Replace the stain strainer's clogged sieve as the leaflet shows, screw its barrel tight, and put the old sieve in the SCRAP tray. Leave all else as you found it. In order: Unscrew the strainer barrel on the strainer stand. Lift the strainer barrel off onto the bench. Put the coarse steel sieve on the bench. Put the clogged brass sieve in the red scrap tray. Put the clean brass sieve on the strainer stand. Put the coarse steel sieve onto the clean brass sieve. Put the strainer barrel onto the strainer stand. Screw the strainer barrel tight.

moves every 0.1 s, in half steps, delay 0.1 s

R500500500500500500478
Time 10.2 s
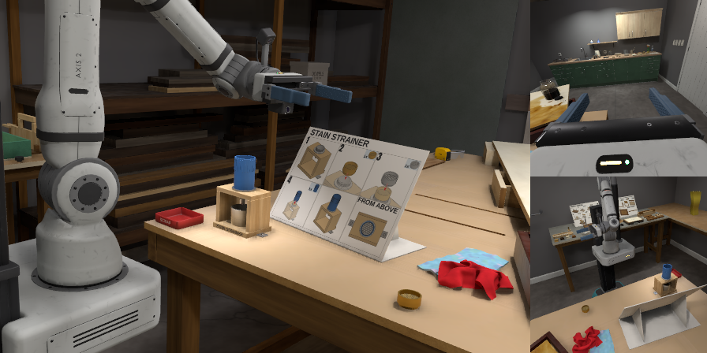C514 R532525492574508433433500426110e426467487

R497502509505506495500
R491506520514514488500
R486512537525522478500
R478516552535532468500
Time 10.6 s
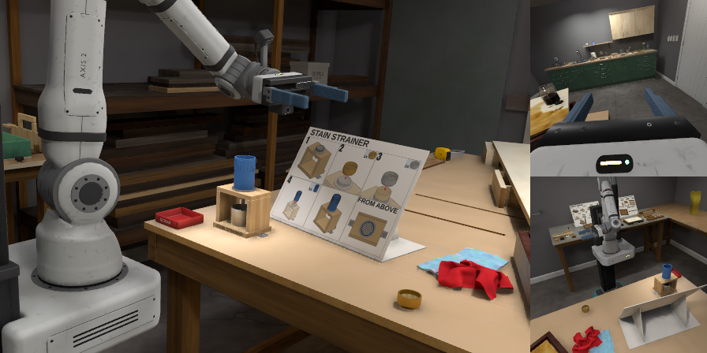C514 R530526495569509428428510431091e428467489

R474522565541540463500
R469526574544544458500
R466526576544548456500
R464526579543548455500
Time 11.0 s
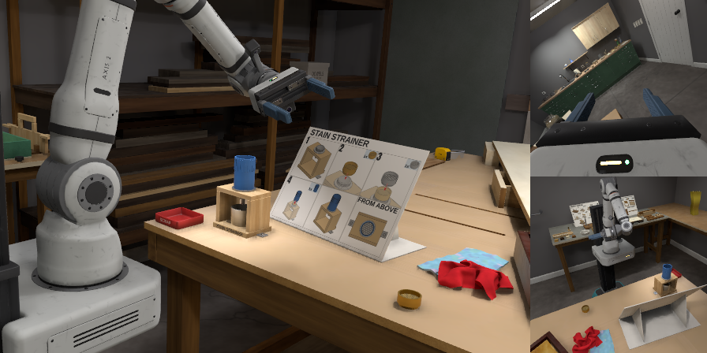C514 R524531509549517414421549464088e440469501

R464530581543550455500
R465530583544550456500
R465530587542550457500
R466530589539552455500
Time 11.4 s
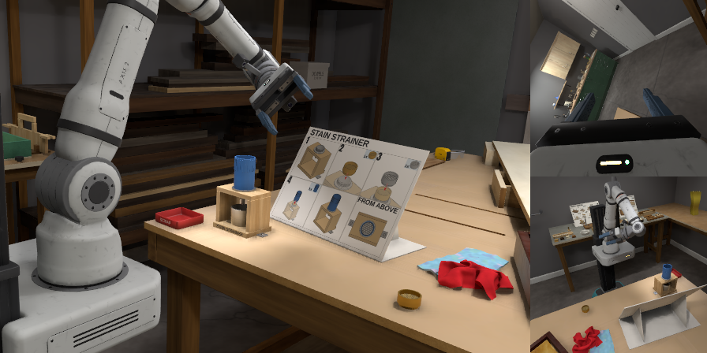C514 R516537527524534409438577512088e449474515

R468530590540554457500
R468530592540554457500
R469528594538556459500
R469528598538558459500
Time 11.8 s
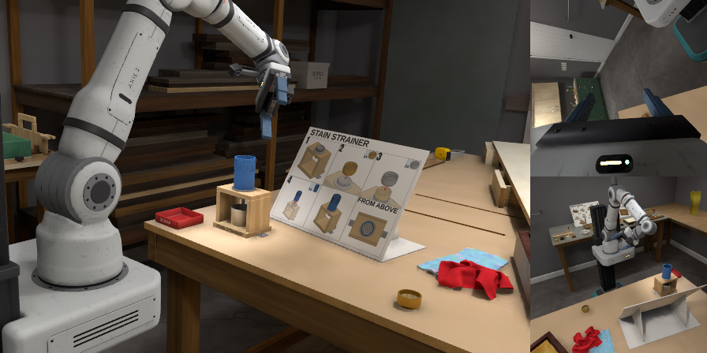C514 R508544547503555417479582554088e454479525

R472526600536560462500
R472524602535562464500
R474522605533564464500
R475522609533566464500
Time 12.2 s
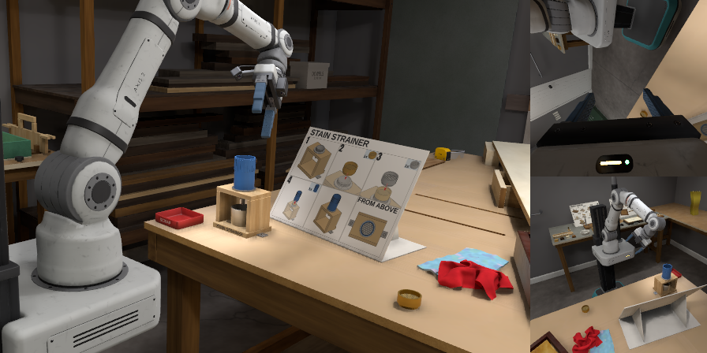C514 R502549569488576436529564571088e457483531

R477522609533566466500
R479520609531566469500
R481518610530568471500
R486520612530568471500
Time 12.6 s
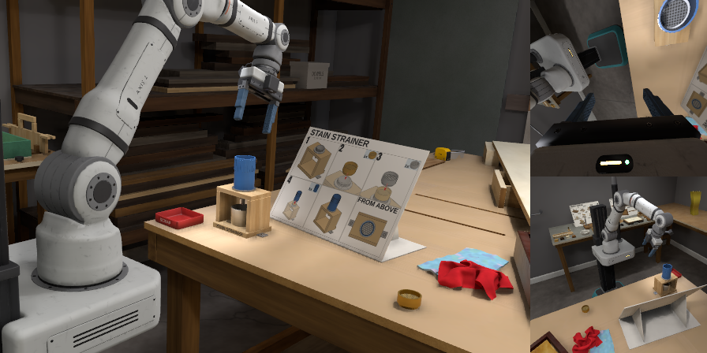C514 R496554593484591463575536556088e457486536

R487522607528570471500
R488524603528572473500
R492528590524568476500
R498534573521564478500
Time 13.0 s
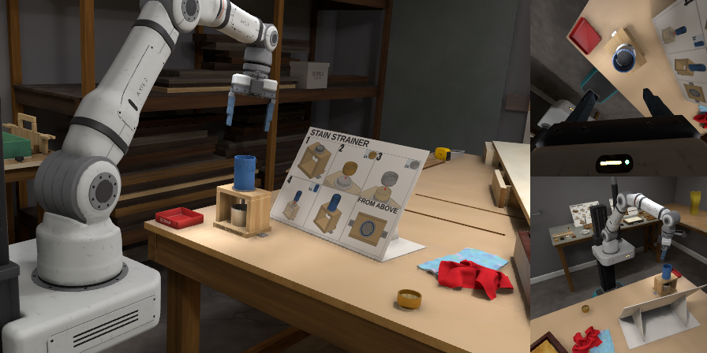C514 R493559616491599489598511514088e455488541

R500538551516554483500
R502536526510538488500
R504524510505522493500
R501508504
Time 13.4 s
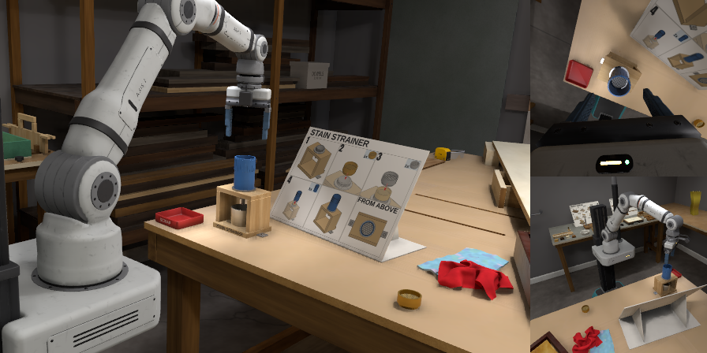C514 R493567625500600499598500479088e453490543

hold
R500500500502500500500
hold
R500500498500500500495
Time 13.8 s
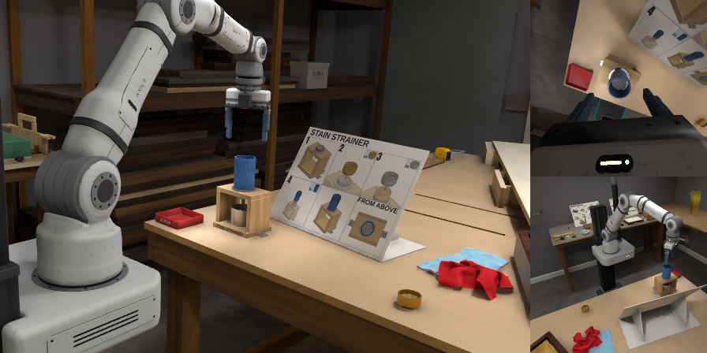C514 R493568626500600500597500477088e453489543

R500514498
R499534494500500500489
R501554492
R501568492500500500495
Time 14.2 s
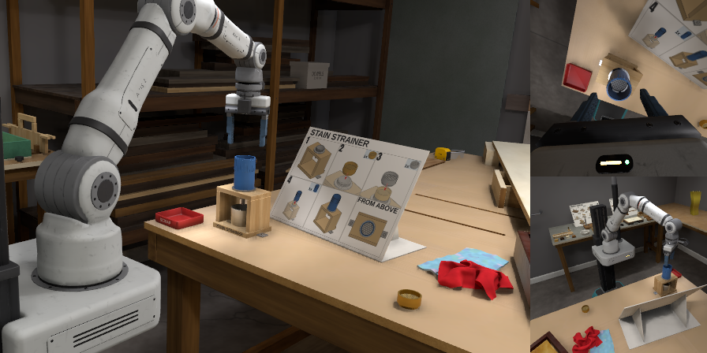C514 R493573625500600500597500477077e453490544

R499566494
R500550498
R500528498
R500512500
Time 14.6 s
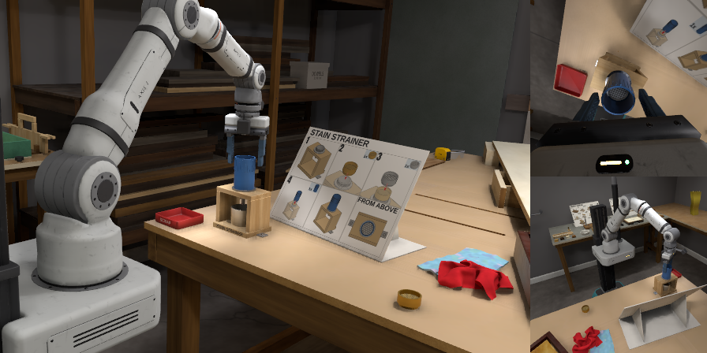C514 R493585624500600500597500477072e455492546

hold
R500498500500500500460
R500498498500500500460
R500498500500500500460
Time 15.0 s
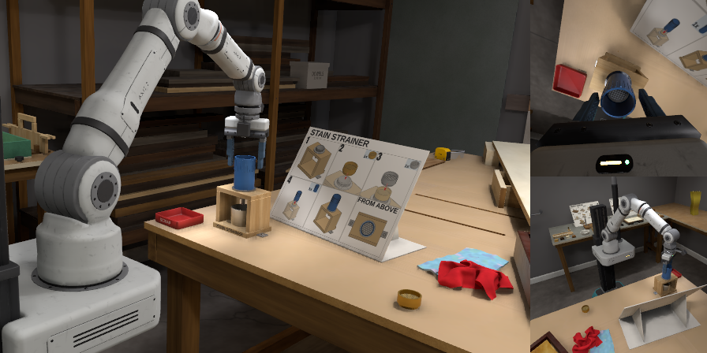C514 R493586624500600500597500477068e455492546

R500498500500500500460
R502500500500500500460
R500500500500500500490
R500500500500500500490
R500500500500500500490
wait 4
R500498500500450500500
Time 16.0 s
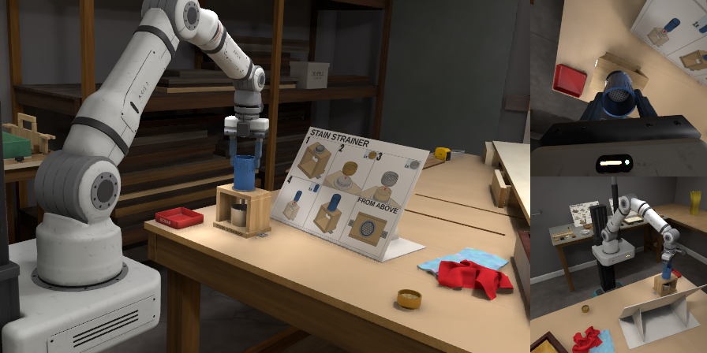C514 R493586624500600500597500477055e455492546

R500498500500402500500
R500496500500384500500
R500496500500382500500
R500496500500382500500
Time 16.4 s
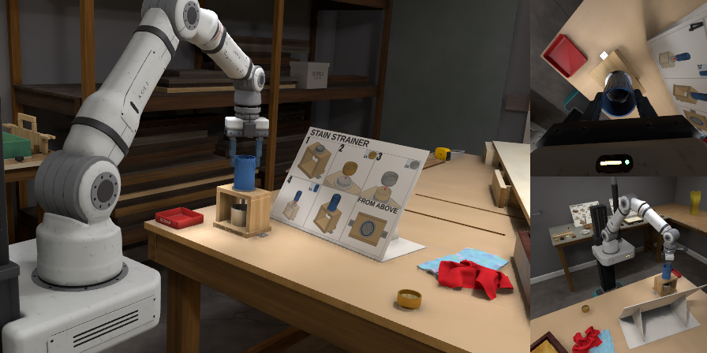C514 R493586624500600500594500534055e455492546

R500494500500384500500
R500494500500384500500
R500494500500382500500
R500494500500382500500
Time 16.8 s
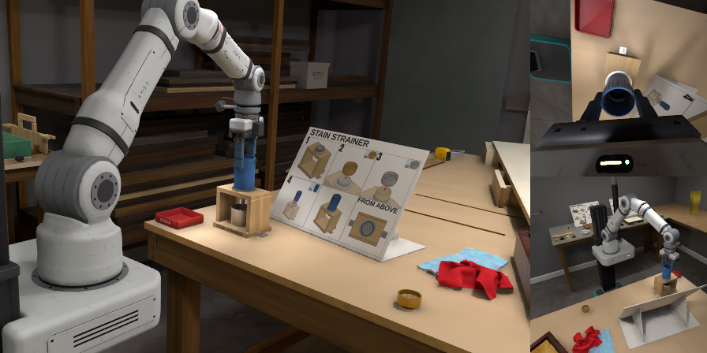C514 R493586624500600500533500595055e454492546

R500494500500384500500
R500494500500384500500
R500494500500384500500
R500494500500384500500
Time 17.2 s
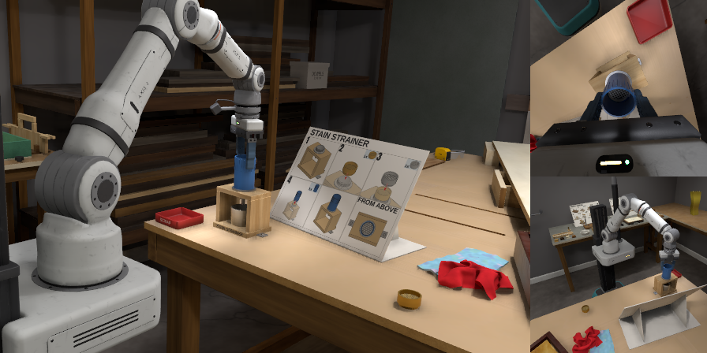C514 R493586624500600500447500585055e454492546

R500494500500382500500
R500494500500382500500
R500494500500384500500
R500494500500384500500
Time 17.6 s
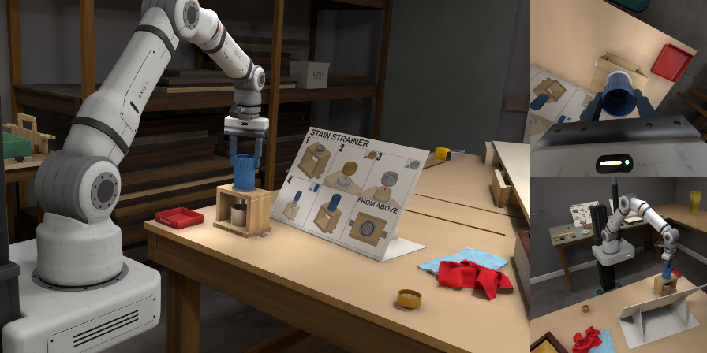C514 R493586624500600500401500513055e454492546

R500494500500384500500
R500494500500384500500
R500494500500382500500
R500494500500382500500
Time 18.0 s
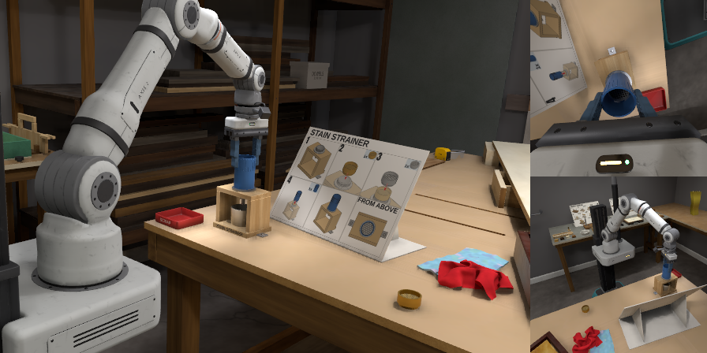C514 R493586624500600500427500432055e455492546

R500494500500392500500
R500494500500432500500
hold
hold
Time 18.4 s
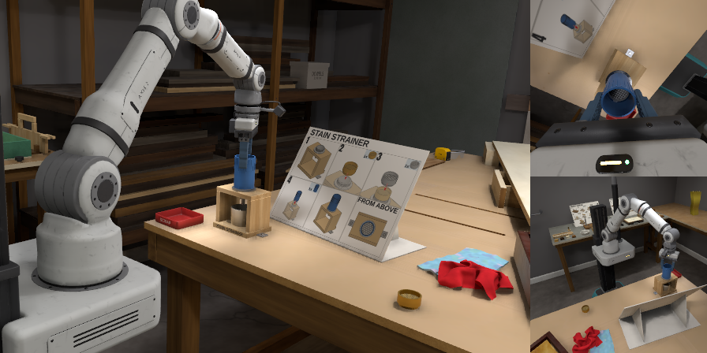C514 R493586624500600500492500400055e455492546

hold
R500500500500500500500
hold
hold
hold
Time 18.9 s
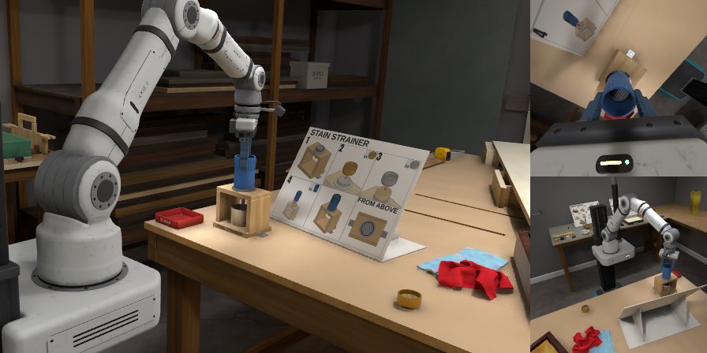C514 R493586624500600500494500400055e455492546

R500500500500500500500
hold
hold
hold
R500500500500500500514
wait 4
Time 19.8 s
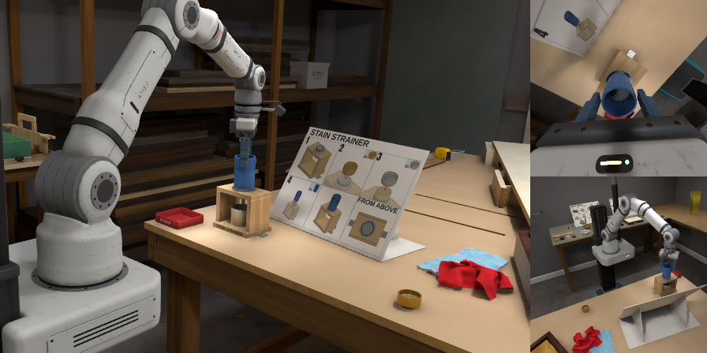C514 R493585624500600500494500400069e455492546

hold
R500500498500512500500
R500498498500556500500
R500496500500598500500
